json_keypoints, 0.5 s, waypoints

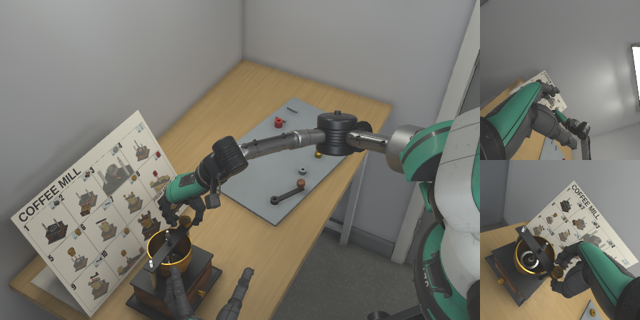R 580 -229 190, -1 0 -100, 99 -12 -1, 32, tips 14 23 124, 24 70 125, 6 71 125, -10 40 65, -22 39 59. L 498 56 396, -4 -98 17, -99 6 12, 96, tips 15 12 123, 21 -106 124, 4 -106 125, -13 -107 122, -28 -104 102. Base. Camera 448 534 1096, 1 -73 -69, -100 -1 0
{"right": {"points": [581.2, -228.6, 310.1, 554.0, -226.0, 190.4, 605.8, -232.3, 189.9], "thumb": [14.4, 23.2, 124.0], "index": [24.1, 70.2, 125.2], "middle": [6.2, 70.6, 125.4], "ring": [-9.7, 40.1, 65.4], "little": [-21.5, 39.3, 58.8]}, "left": {"points": [503.7, 174.5, 375.5, 440.9, 60.1, 403.0, 555.9, 52.6, 389.7], "thumb": [15.1, 12.0, 123.1], "index": [21.1, -105.6, 124.2], "middle": [4.0, -106.2, 125.3], "ring": [-12.6, -106.9, 121.5], "little": [-28.1, -104.4, 102.2]}, "base": [0.0, 0.0, 0.000]}

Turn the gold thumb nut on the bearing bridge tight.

{"right": {"points": [580.5, -229.4, 311.9, 559.0, -243.8, 191.8, 602.6, -214.5, 192.0], "thumb": [14.4, 23.3, 124.0], "index": [24.1, 70.2, 125.1], "middle": [6.2, 70.5, 125.4], "ring": [-9.8, 40.1, 65.6], "little": [-21.3, 38.8, 59.6]}, "left": {"points": [503.7, 174.5, 375.2, 440.9, 60.2, 402.8, 555.9, 52.7, 389.4]}, "base": [-0.1, 0.0, 0.000]}
